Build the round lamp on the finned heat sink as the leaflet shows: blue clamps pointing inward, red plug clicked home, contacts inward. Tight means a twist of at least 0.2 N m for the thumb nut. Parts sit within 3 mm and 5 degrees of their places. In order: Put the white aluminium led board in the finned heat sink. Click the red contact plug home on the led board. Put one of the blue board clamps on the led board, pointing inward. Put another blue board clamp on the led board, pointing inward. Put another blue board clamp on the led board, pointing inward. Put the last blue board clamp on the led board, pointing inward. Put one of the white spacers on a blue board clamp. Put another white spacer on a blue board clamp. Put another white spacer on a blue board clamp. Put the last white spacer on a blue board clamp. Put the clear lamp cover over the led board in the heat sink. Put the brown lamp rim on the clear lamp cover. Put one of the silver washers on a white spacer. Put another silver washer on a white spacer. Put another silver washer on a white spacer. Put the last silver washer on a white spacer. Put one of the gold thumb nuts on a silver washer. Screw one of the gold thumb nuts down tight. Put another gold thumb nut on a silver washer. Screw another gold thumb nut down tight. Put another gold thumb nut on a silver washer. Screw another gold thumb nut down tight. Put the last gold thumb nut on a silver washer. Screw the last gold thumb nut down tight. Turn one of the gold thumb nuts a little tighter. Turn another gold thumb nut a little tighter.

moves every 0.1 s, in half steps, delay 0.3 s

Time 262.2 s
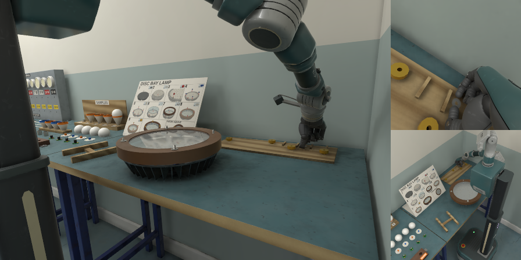C511 R592562442491599505555501583007t517530606i518561607m507544574r490540566l479539560e537471366

R494498498t500502499i500498499m500500499r500500499l500500499
R494490500t501503498i501497498m500500497r500500497l500500497
R490480499498496500500l501500497
R476474494500484498500t500504498i501495498m500500497r500500497
R455474489500470500500m500500497r500500497l501501497
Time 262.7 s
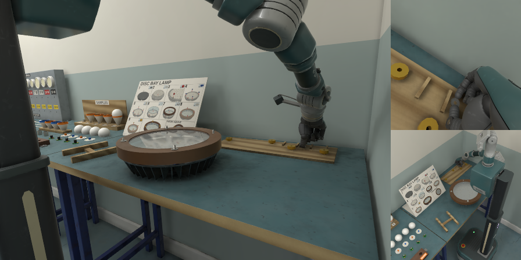C511 R591562443491599504555501583005t518532606i518560608m507544573r490540565l479539559e538471366

R427472483500450500500m500500497
R405466482500432500500m500500497r500500497e501486454
R389462479500418502500m500500497r500501497l500500498e499486458
R379460476500410502500e500486468
R375462474500408502500m500500497l500501498e502486476
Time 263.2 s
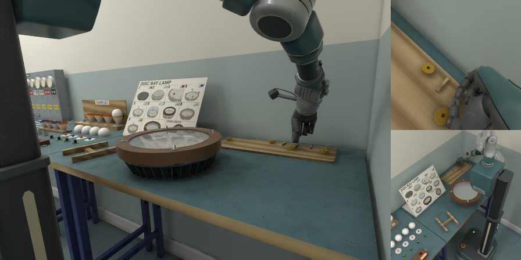C511 R577555439491600501523502597004t518532606i518560608m507544568r490540561l479540555e539467355

R375460474500408504500e503486486
R375462474500408504500m500501498r500501499l500501499e504490496
R373460476500408502500
R373460474500408502500
R375462474498410502500
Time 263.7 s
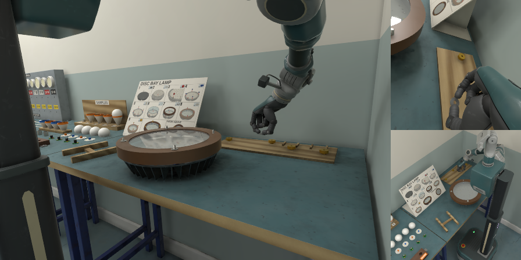C511 R546545432492599493443501582005t518533606i518560608m507544565r490541558l479541552e540462348

R385466475498416502500
R399472478498428502500
R431492486498452502500
R462508494498474502500
R484510497
